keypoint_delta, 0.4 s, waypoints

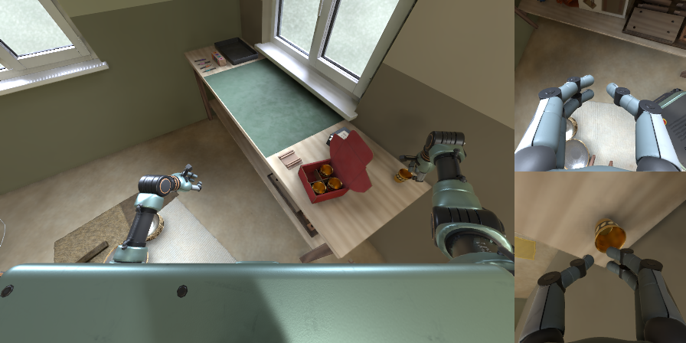R 679 637 390, 35 93 7, 26 -17 95, 18, tips 0 -18 145, 12 17 146, -12 17 146. L -280 676 376, 19 83 53, 77 21 -61, 17, tips 0 18 146, 12 -17 147, -12 -17 147. Base. Head 0 57. Camera 739, 0 85 53, 100 1 0

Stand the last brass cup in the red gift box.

R499550502501499503499501495t500500500i500500500m500500500 L500500500503502497497500503t500500500i500500500m500500500 B500500500
